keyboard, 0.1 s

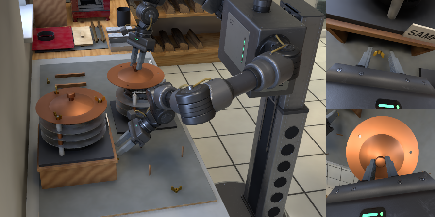R -80 793 1590, -19 97 -17, -68 0 73, 27. L -124 967 1276, -72 68 -15, -20 1 98, 44. Base. Camera 1019, 2 53 85, 100 -3 0

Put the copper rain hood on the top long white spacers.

R> d6 f1 s6 x26
